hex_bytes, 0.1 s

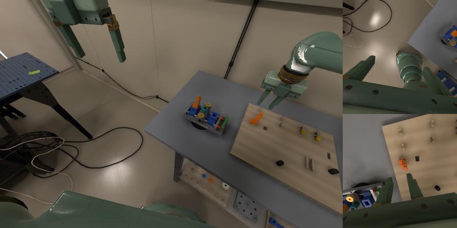R 380 364 342, 0 100 0, 84 0 -55, 32. L -186 156 323, 0 100 0, 98 0 -19, 110. Base. Camera 514, 0 78 62, 100 0 0

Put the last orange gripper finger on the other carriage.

812827873800800800B58800800800800800800000800800800
